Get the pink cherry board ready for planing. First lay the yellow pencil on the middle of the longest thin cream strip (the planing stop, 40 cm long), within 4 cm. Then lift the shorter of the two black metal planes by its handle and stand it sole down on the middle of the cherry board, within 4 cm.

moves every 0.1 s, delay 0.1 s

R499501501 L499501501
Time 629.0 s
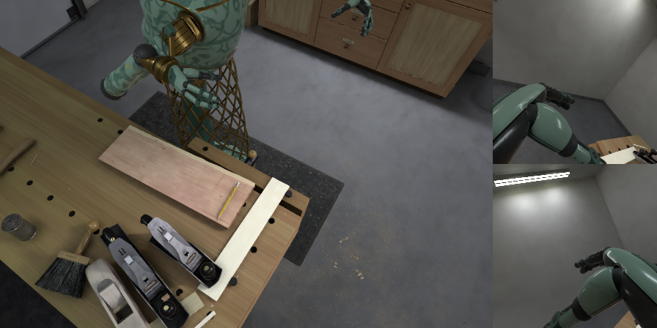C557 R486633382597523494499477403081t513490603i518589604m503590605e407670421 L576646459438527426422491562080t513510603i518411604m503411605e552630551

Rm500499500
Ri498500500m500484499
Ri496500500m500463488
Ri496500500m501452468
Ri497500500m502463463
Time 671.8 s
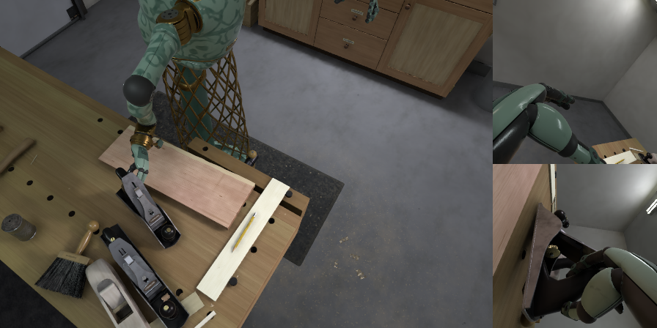C557 R418707363443554438552466422033t502518603i520558605m506571605e439640393 L576632459438527426422491562080t513510603i518411604m503411605e552618552

R501490502e491494503 Le503489496
R500495501496500497500t514536486m497486497
L499501502
R501497503496500497500
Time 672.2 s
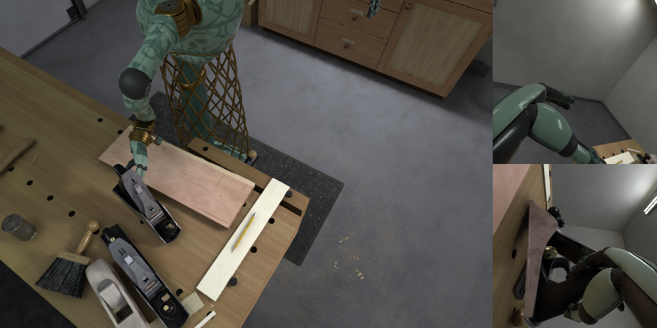C557 R418706363443553438551464422032t498519602i519556605m506570605e437639393 L576631459438527426422490562080t513510603i518411604m503411605e552615551

hold
R501496504t519535487
R501495503497499497500
R501495503495499496500
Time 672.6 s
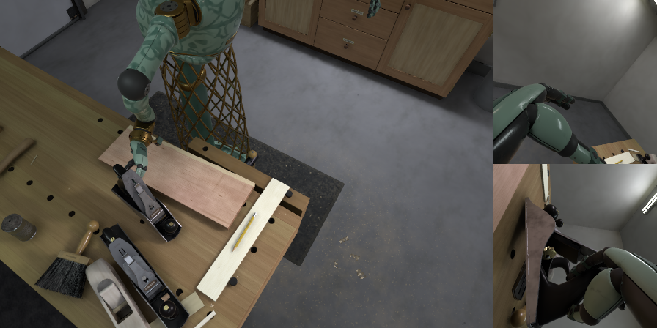C557 R418705363444553437551463423031t496519601i519556605m507570605e436639393 L576631459438527426422490562080t513510603i518411604m503411605e552615552

R500494503494500494500
R500493503494500494500t522535487
R500492503493500493500
R500492504492500493500
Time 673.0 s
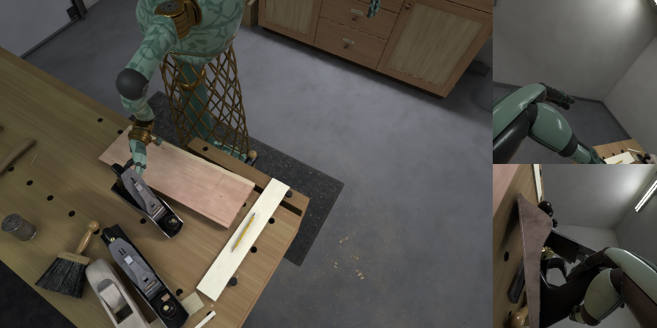C557 R418704363446553434549456425030t494519601i519554604m508570605e434639394 L576631459438527426422490562080t513510603i518411604m503411605e552615552

R501493504493500494500t525535487i498484493
R501493503494500494500
R501493503494500494500t526536487
R501495503495500495500
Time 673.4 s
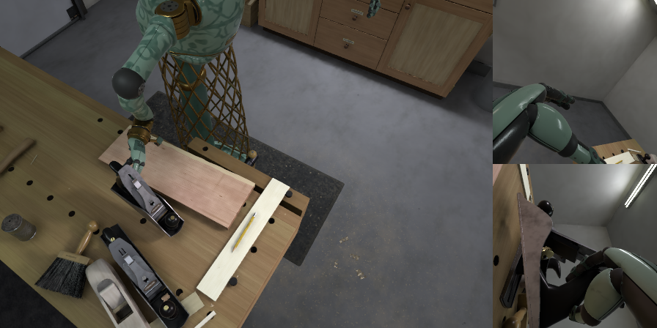C557 R418702363449551431547449428030t494519601i519554604m508569605e432640395 L576631459438527426422490562080t513510603i518411604m503411605e552615552

R500496503496500496500
Rt527537486m495487497
hold
R501496503
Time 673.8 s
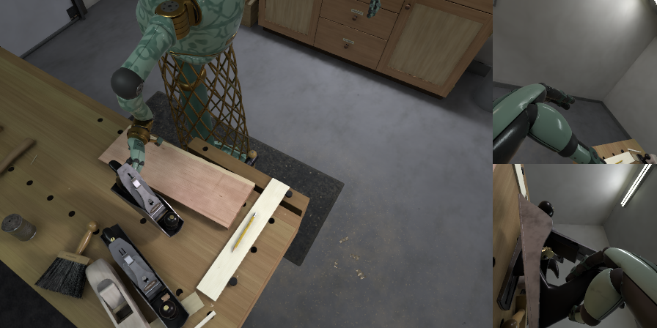C557 R418702363450551430546448428031t495519601i519554604m507569605e431640395 L576631459438527426422490562080t513510603i518411604m503411605e552615552

Rt528537486
R501496503496500497500
hold
Rt528538485
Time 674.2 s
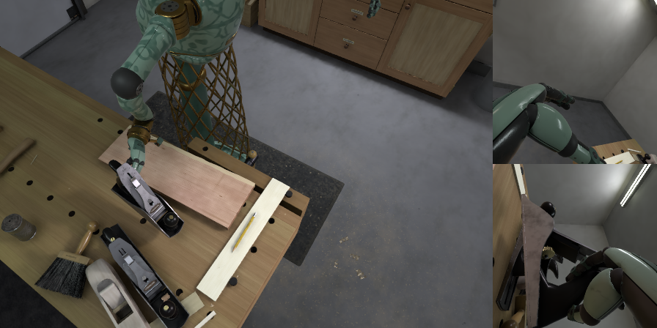C557 R418702363450550430546447429031t496518602i519554604m506569605e431640395 L576631459438527426422490562080t513510603i518411604m503411605e552615552

hold
hold
R501496504
hold
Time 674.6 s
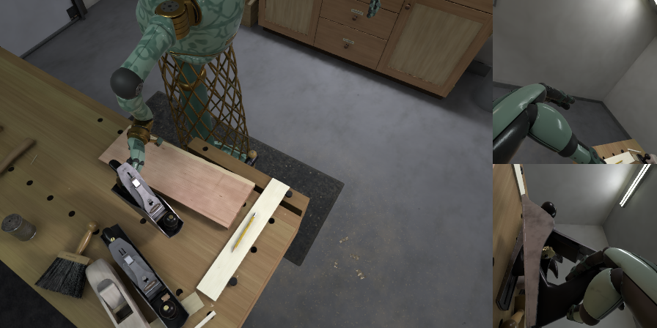C557 R418702363450551430546447429031t497518602i519555604m506569605e431640395 L576631459438527426422490562080t513510603i518411604m503411605e552615552

Rt528538484i498483493
hold
hold
R502496509498499496500
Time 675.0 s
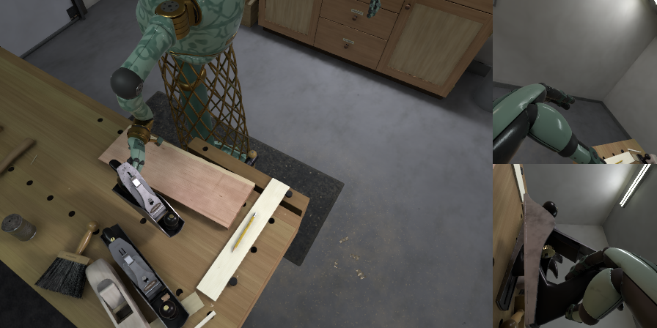C557 R418702363450550430546447429032t499518602i521555605m506569605e431640395 L576631459438527426422490562080t513510603i518411604m503411605e552615552

R503496515
R505497521498498496500
R506498524499497495500i496481492
R505497522499497495500e484500508
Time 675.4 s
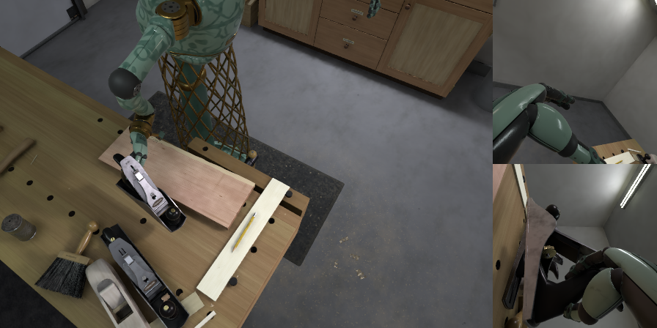C557 R420702371453553430547448429033t501518603i521556605m506570605e429641397 L576631459438527426422490562080t513510603i518411604m503411605e552615552

R503495517498497496500e470494517
R504497517498498496500e464495524
R505499520498498495500e471501523
R508499527498497495500e475505522
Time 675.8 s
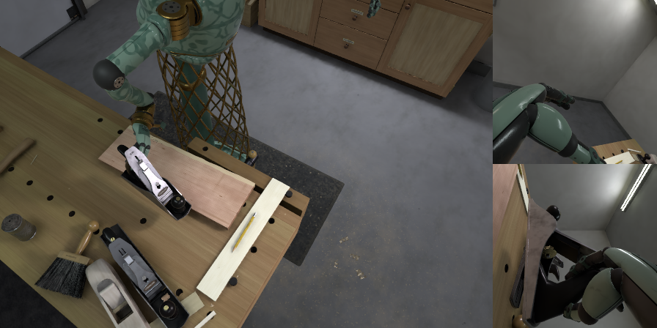C557 R421702378456555429549449429033t501518603i521556605m505569605e416641405 L576631459438527426422491562080t513510603i518411604m503411605e552615551

R510498532499497495500e476505524
R510498534499497495500e476506528
R510499532e476508532
R508501528498498495500e481510532
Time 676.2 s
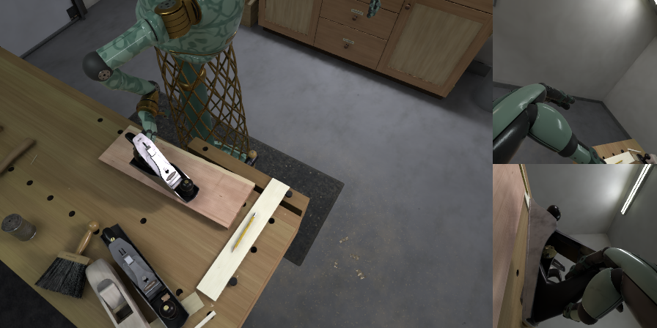C557 R425702391459557429551450430033t501518603i521556605m505569605e406645418 L576631459438527426422491562080t513510603i518411604m503411605e552615551

R507504523e486510529
R505508514498498496500e491510524
R503510507497498497500e493508520
R501509504497497499500t514536486i496481492m499488497e496506514
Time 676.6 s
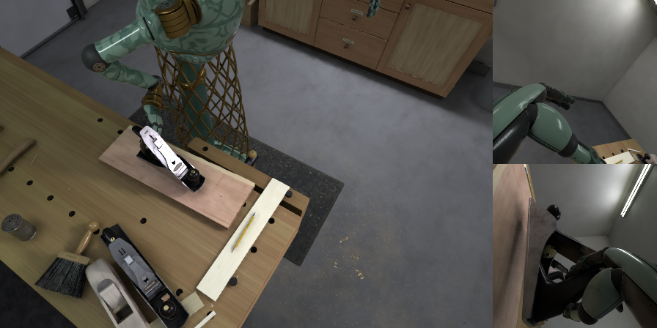C557 R427707397461558428552450431033t501518603i521556605m505569605e401649429 L576631459438527426422490562080t513510603i518411604m503411605e552615551

R501507504498496500500e498504508
R500506504498495501500e499502503
R499506504498494502500
R499507504499493503500
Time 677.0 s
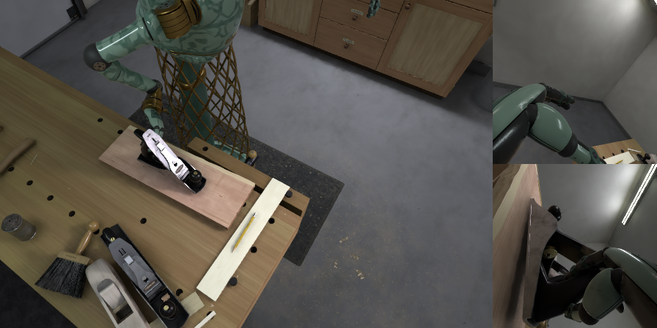C557 R426711397464555425560452436032t500518602i520556605m504569605e401651431 L576631459438527426422491562080t513510603i518411604m503411605e552615551

R499507504500492504500
R499506503500493505500
R499505503500494505500
R500504503500495503500
